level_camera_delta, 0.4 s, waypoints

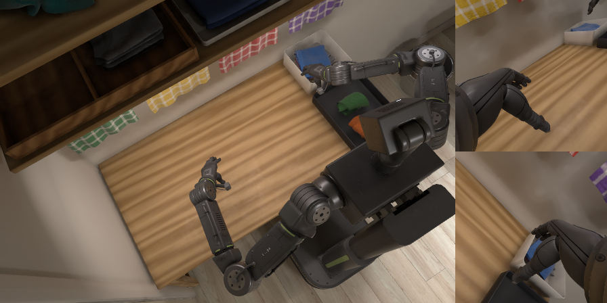R 216 1286 797, -4 100 6, -60 -7 80, 81, tips 13 -10 103, 17 89 104, 3 90 105, -10 90 102, -24 88 86. L -151 1310 433, 34 92 19, 26 10 -96, 81, tips 12 10 103, 18 -89 104, 3 -89 105, -11 -90 102, -23 -88 86. Base. Camera 2288, -9 93 36, 100 10 0

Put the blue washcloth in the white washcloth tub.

R485500469500497500500t500500500i500499500m500500500r500499500l500500500 L501492488500500504500t500500500i500500500m500500500r500500500l500500500
